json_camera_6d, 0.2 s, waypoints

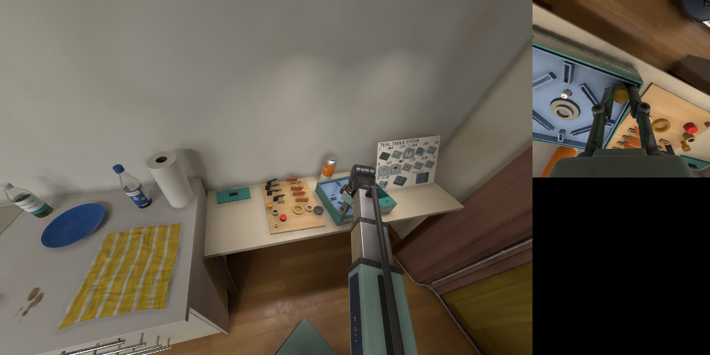R 368 152 837, 0 72 69, -78 44 -45, 26. Base. Camera 789, 0 -72 -70
{"arm": {"position": [0.368, 0.152, 0.837], "rotation": [0.632, 0.535, -0.561, -0.775, 0.438, -0.455], "gripper": 0.026}, "base": [0.000, 0.000, 0.000]}

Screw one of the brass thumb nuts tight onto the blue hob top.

{"arm": {"position": [0.368, 0.152, 0.837], "rotation": [-0.305, 0.663, -0.684, -0.952, -0.207, 0.223], "gripper": 0.023}, "base": [-0.001, 0.000, 0.000]}
